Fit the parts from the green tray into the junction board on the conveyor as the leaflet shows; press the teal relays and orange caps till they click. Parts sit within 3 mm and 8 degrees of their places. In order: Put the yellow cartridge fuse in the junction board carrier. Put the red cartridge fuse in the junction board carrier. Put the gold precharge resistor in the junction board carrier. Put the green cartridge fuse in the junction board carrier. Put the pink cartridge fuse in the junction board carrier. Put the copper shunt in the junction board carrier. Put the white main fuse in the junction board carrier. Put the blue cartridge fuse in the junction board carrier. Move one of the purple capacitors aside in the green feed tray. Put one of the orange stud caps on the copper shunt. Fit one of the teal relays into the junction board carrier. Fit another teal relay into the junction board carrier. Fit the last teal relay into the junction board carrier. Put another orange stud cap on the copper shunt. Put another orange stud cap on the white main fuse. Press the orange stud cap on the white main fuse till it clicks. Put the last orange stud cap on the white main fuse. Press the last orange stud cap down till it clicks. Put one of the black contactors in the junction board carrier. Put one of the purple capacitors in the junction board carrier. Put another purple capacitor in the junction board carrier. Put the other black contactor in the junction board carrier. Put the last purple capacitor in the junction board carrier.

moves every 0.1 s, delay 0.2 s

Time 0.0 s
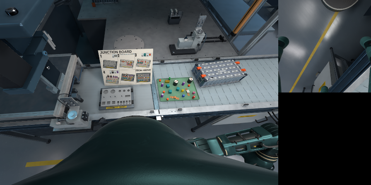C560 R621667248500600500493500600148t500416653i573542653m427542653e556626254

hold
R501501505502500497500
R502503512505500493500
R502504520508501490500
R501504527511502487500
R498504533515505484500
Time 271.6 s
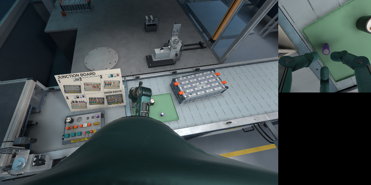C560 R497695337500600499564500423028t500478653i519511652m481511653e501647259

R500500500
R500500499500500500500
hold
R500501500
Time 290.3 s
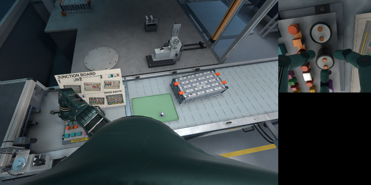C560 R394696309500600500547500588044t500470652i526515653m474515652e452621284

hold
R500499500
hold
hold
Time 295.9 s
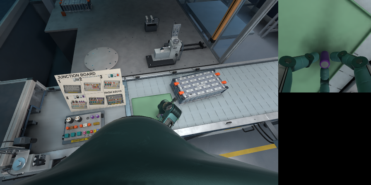C560 R544706319500600500517500401026t500479652i518511653m481511652e505648250

Rt500505500i495497500m504498500
Rt500505500i498499500m504498500
Rt500499500i500500499m504498500
Rt500502499i496498498m502499499
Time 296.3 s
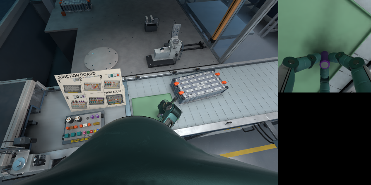C560 R544706319500600500517500401017t500484653i515508653m485509653e505648250

Rt500506497i491495496m506497497
R500499500m505497497
R500492500i493496497
R500483500
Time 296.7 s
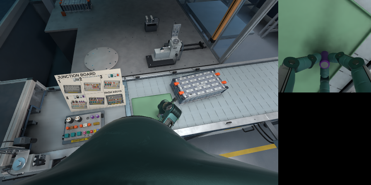C560 R544705319500600500517500401016t500484653i514508653m486508652e505648250

R499474500
R496469500500499501500
R485469499500496501500
R471472498500493500500t500506497i492495496m506496496
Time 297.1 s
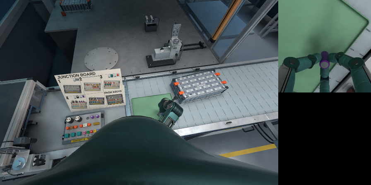C560 R542693319500600500518500402016t500484653i514508653m486508652e505648250

R455483497499489500500t500507497i491494496m507496496
R444494497499486500500
R439499497500485500500
R439500497500485501500i491494495
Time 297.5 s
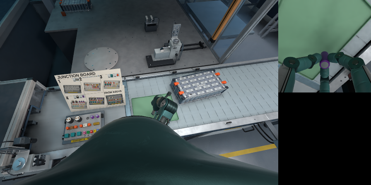C560 R522687318501600499535499406015t500484652i514508653m486508652e501648246

R439500497500484501500i491494495
R439501497500484501500
R438501497500485502500
R438500497500485502500
